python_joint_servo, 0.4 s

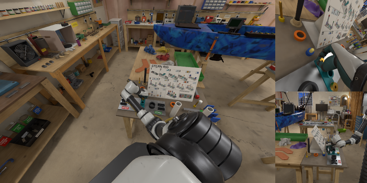R joints 17 14 83 -24 -105 95, 419 -437 900, 1 0 -100, -26 -96 0, 5, tips 21 39 122, 23 51 123, 7 65 125, -11 43 56, -22 42 51. Torso joints 444. Base. Head -41 47. Camera 56 -59 1546, 51 -45 -73, -66 -75 0
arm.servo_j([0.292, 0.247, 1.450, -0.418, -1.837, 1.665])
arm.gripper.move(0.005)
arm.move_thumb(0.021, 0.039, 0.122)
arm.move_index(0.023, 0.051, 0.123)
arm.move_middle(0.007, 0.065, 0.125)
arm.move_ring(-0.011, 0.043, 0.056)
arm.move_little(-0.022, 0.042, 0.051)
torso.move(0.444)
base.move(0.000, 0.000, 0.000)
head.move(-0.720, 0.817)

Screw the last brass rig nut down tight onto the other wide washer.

arm.servo_j([0.314, 0.247, 1.412, -0.416, -1.833, 1.661])
arm.gripper.move(0.012)
arm.move_thumb(0.021, 0.034, 0.122)
arm.move_index(0.023, 0.056, 0.123)
arm.move_middle(0.007, 0.070, 0.125)
arm.move_little(-0.021, 0.041, 0.052)
base.move(0.000, 0.000, -0.001)
head.move(-0.717, 0.818)
